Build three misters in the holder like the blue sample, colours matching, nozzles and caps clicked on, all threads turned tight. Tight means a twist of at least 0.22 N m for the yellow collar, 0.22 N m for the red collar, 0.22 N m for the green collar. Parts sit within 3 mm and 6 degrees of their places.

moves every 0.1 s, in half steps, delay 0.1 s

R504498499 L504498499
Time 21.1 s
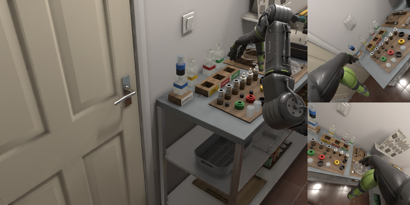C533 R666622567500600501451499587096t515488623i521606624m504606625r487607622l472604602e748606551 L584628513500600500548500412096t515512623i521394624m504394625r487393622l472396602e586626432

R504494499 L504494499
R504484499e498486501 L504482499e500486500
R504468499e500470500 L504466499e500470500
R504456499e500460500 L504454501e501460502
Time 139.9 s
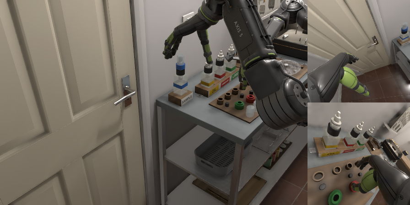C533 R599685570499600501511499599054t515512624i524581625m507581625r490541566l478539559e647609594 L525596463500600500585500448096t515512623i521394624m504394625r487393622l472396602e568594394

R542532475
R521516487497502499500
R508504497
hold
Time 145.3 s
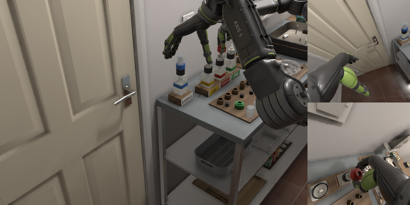C533 R578657613502600501505499600035t515522624i524572625m506572625r490543556l478542551e654601596 L525597464500600500585500448096t515512623i521394624m504394625r487393622l472396602e568594394

R504520501
R503514501
R502510499
R502504499
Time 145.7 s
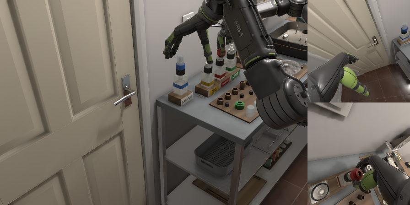C533 R578662614501600501505499600035t515522624i524572625m506572625r490543556l478542551e653603596 L526596464500600500585500448096t515512623i521394624m504394625r487393622l472396602e568594394

hold
hold
R502502499
R500506500
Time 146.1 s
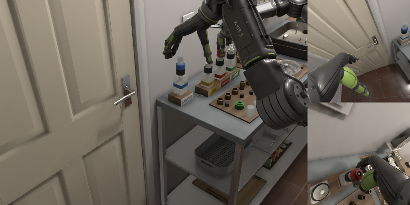C533 R578663614501600501505499600035t515522624i524572625m506572625r490543556l478542551e653603596 L525596464500600500585500448096t515512623i521394624m504394625r487393622l472396602e568594394

R500508500
R502508499
R502508499
R502506499
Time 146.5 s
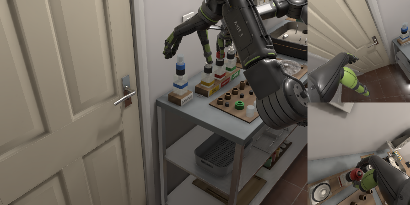C533 R578665613501600501504499600035t515522624i524572625m506572625r490543556l478542551e653604596 L525596464500600500585500448096t515512623i521394624m504394625r487393622l472396602e568594394

hold
Rt503521494m500489496
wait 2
Rt501511498i499494499m500494498
Rt499500500i500501500m500500501
Rt500498500i500502500m500502500
Rt500496500i500504500m500504500
Rt500495500i500506500m500506500r500499502l500499501
Rt500495500r500497503l501497503
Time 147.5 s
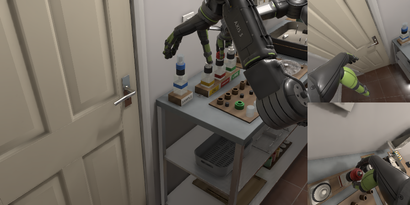C533 R577665613501600501504499600040t515519624i524574625m507574625r490543556l478542551e653605596 L525596464500600500585500448096t515512623i521394624m504394625r487393622l472396602e568594394

Rt500497500i500503500r500498506l500499504
Rt500499500r500499504l501499503
R504484501t500498500i499502500m500502500r500500503l501500506
R504460499r500500502
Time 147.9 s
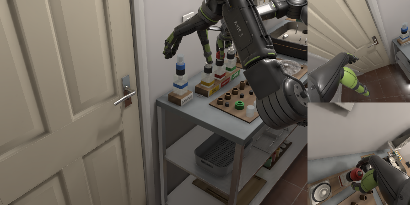C533 R577666613501600501504499600049t515515624i524579625m507578625r490540561l478540554e653605596 L525596464500600500585500448096t515512623i521394624m504394625r487393622l472396602e568594394

R518448492500504500500t500497500i500502500m500503500r500500502
R545454476500512500500t500498500r500500502e526468502
R566482465500518500500i500501500r500500502
R576520462498522501500r500500502
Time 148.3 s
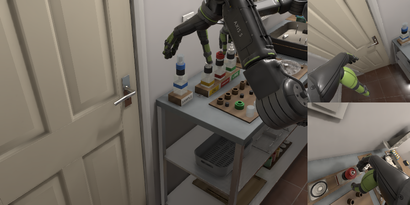C533 R582657611501600501509499600054t515513624i524581625m507581625r490540564l479539559e656599596 L525596464500600500585500448096t515512623i521394624m504394625r487393622l472396602e568594394

R578548461498522501500r500500502
R576560462499522498500
R576564462499522498500
R576562462499522498500
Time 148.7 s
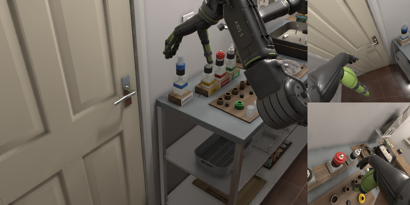C533 R598665603500600501524499597054t515512624i524581625m507582625r490540566l479540559e664602600 L526596464500600500585500448096t515512623i521394624m504394625r487393622l472396602e568594394

R575560460497522499500
R576560462498522501500
R576560462500522500500
R574558462499522498500
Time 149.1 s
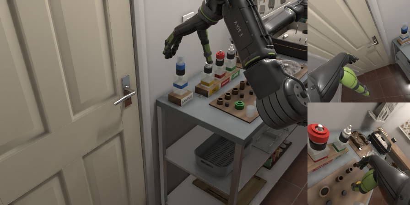C533 R614679594500600500540500592054t515512624i524581625m507582625r490540566l479540559e669608603 L525596464500600500585500448096t515512623i521394624m504394625r487393622l472396602e568594394

R563550468499518498500e508522506
R547536476500514500500
R528520484498508501500
R513508494
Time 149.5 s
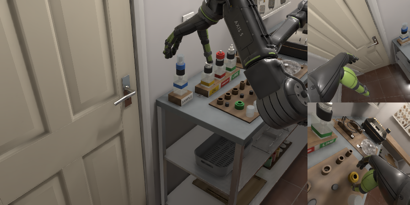C533 R627690588500600501552500585054t515512624i524581625m507582625r490540566l479540559e672613605 L526596464500600500585500448096t515512623i521394624m504394625r487393622l472396602e568594394

hold
hold
hold
hold
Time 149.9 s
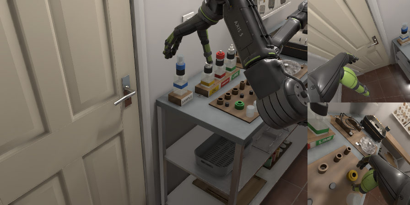C533 R629691587500600500553500585054t515512624i524581625m507582625r490540566l479540559e672614605 L525596464500600500585500448096t515512623i521394624m504394625r487393622l472396602e568594394

hold
R503518501t500501500m500499500
R503536503t500507500i500497500m499497499r500500499
R503538503t500501500i500499500m500499500r499500500
R503532501t500507500i500496500m500497500r500500499l500500499
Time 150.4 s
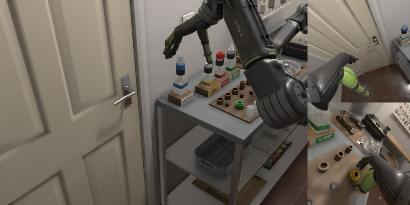C533 R629696587500600500553500585050t515515624i524580625m506580625r490540566l479540559e671616605 L525596464500600500585500448096t515512623i521394624m504394625r487393622l472396602e568594394

R504520499t500501500i500498500r500500501l500499500
R503506501t500507499i500496500m500497499r500500499
R503500501t500498500i500499500m500499500r500500501l500500501
Rt500498500
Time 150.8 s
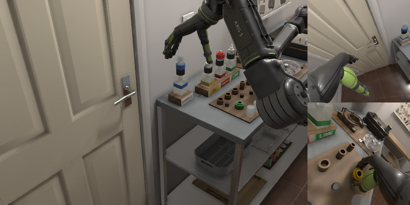C533 R629700588500600500553500585043t515520624i524577625m506577625r490540566l479539559e670619605 L525596464500600500585500448096t515512623i521394624m504394625r487393622l472396602e568594394

Rt500502501i500495500m500496501
Ri500495500
Rm500495500
Rt500500499i501500500m500494500
Rm500494500
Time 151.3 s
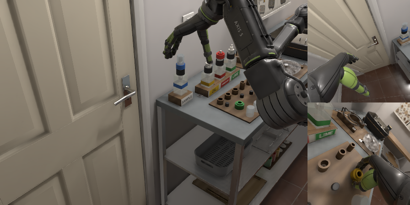C533 R629700588500600500553500585038t515520625i524573625m506573626r490540566l479539560e670619605 L525596464500600500585500448096t515512623i521394624m504394625r487393622l472396602e568594394

Rt500505499i500498500m500498499
Rt501515498i499494499m500497498r500500498l500500498
Rt501519497i499492499m500495498r500500497l501500497
R499496498t501514498i499494499
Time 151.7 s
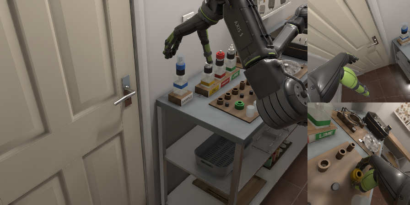C533 R629700588500600500553500585036t515521624i524572625m507572625r490540566l479539559e670619605 L525596464500600500585500448096t515512623i521394624m504394625r487393622l472396602e568594394

R489478499502498499500t501514497i499493499m499493498r500500497l501501497
R475460500502494499500t501514497i499492498m499492497r500500497
R449448500500488500500l500500498
R429442501498482501500t501515496r500500497l500500498
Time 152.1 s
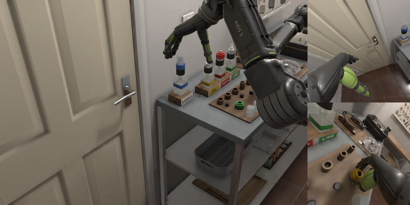C533 R626696588500600500552500586035t515522624i524572625m506572625r490540562l479540556e669617604 L526596464500600500585500448096t515512623i521394624m504394625r487393622l472396602e568594394

R420440502500480500500t501516496i499492498l500500498
R418442502500480500500t501517496r500501497l500501498e455464479
R418442502501480502500l500501498
R420440502501480502500i499491499m500492498r500501498l500501498
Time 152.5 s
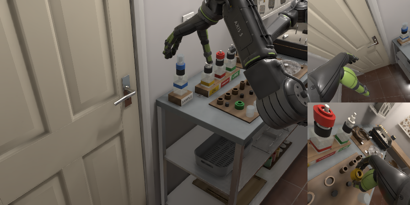C533 R609683588501600500539500592035t515522624i524572625m506571625r490540559l479540553e660610601 L525596464500600500585500448096t515512623i521394624m504394625r487393622l472396602e568594394

R420440502501480502500t501519495i499491498
R420442502501480502500i499490498r499501499l500501499
R421442504501480502500t501520495m500491497
R421442504501478502500t501520495m500490497r500501499
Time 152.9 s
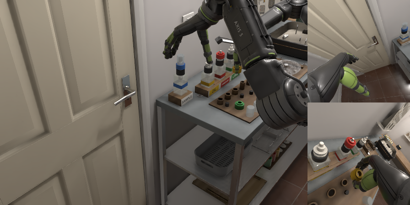C533 R590671588500600500525500597034t515523624i524572625m506572625r490541557l478541551e651604595 L525596464500600500585500448096t515512623i521394624m504394625r487393622l472396602e568594394

R420442502501480502500r500501499
R425444502501482502500
R441458501501484502500
R460474501501488502500
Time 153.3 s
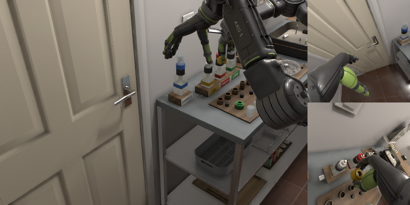C533 R573658588500600500510500600034t515523624i524572625m506572625r490542556l478542551e642599588 L525596464500600500585500448096t515512623i521394624m504394625r487393622l472396602e568594394

R482488502
hold
hold
hold
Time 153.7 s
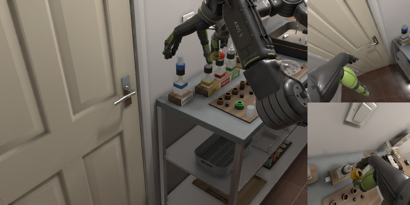C533 R567655588500600500504500600034t515523624i524572625m506572625r490542556l478542551e640599586 L525596463500600500585500448096t515512623i521394624m504394625r487393622l472396602e568594394

hold
hold
hold
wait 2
R491498516501500502500
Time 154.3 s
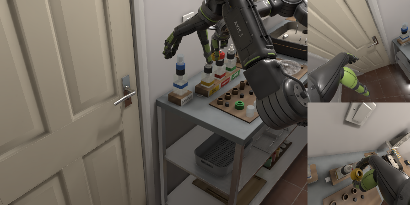C533 R567655588500600500504500600034t515523624i524572625m506572625r490542556l478542551e640599586 L525596463500600500585500448096t515512623i521394624m504394625r487393622l472396602e568594394

R479500530501500504500
R475502532
R479506524
R488514515
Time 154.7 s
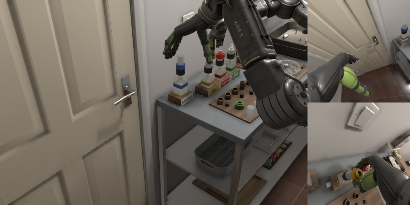C533 R562656594499600501505499600034t514523624i524572625m506572625r490542556l478542551e638600585 L525596464500600500585500448096t515512623i521394624m504394625r487393622l472396602e568594394

R497522505
R503524501
R504520501
R504514501501500502500
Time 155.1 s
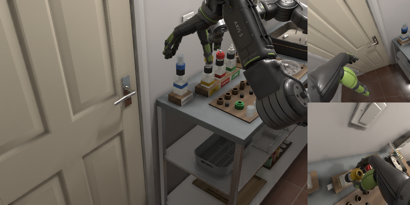C533 R560661595498600501504499600034t514523624i524572625m506572625r490542556l478542551e636603584 L525596464500600500585500448096t515512623i521394624m504394625r487393622l472396602e568594394

R503510501
hold
hold
hold
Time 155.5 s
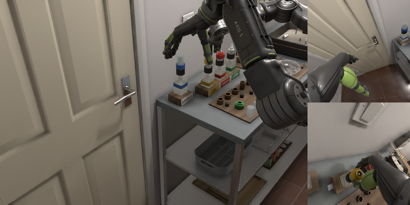C533 R560663595498600501505499600034t514523624i524572625m506572625r490542556l478542551e636604585 L525596464500600500585500448096t515512623i521394624m504394625r487393622l472396602e568594394

R504502499
R504506499
R504508501
R504508501t503520495i498489497r500501499
R504506501
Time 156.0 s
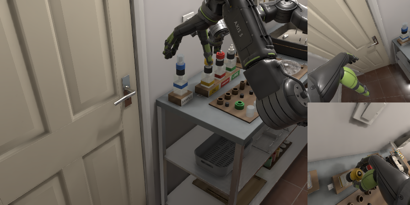C533 R560664595498600501504499600034t514523624i524572625m506572625r490542556l478542551e636605585 L525596463500600500585500448096t515512623i521394624m504394625r487393622l472396602e568594394

R503504501
R503502501
hold
hold
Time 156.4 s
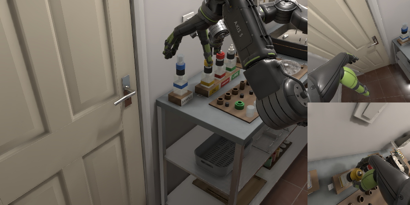C533 R560665595498600501504499600034t516522624i523572625m506571625r490543556l478542551e636605585 L525596463500600500585500448096t515512623i521394624m504394625r487393622l472396602e568594394

Rt501515497i499492499m500493498
Rt500505499i500497499m500498499
Rt500499500i500501500m500501500
Rt500497500i500503500m500503500
Rt500495500i500505500m500505500
Rt500494500i500506500m500507500r500498504l501498503
Ri500503500m500504500r500499503l500499503
Rt500498500r500498507l501498505
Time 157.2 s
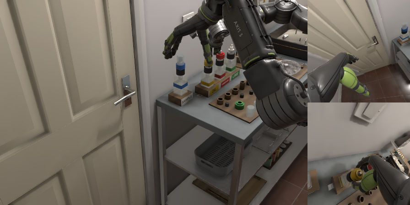C533 R560666595498600501504499600045t515517624i524577625m506577625r490542556l478542552e636605585 L525596464500600500585500448096t515512623i521394624m504394625r487393622l472396602e568594394

R504494499t500498500i500502500m500502500r500499504l500499503
R504472499
R505450496t500498500i500503500m500503500r500500502l500500502
R520440477t500498500r500500502
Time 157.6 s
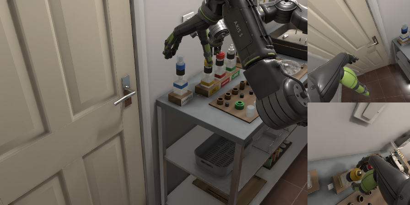C533 R560664595498600501504499600051t515514624i524580625m506580625r490540562l478540556e636604585 L525596464500600500585500448096t515512623i521394624m504394625r487393622l472396602e568594394

R537448454m500501500r500500502
R547482440499500498500r500500502l500500502
R552520434r500500502e510492505
R550550435
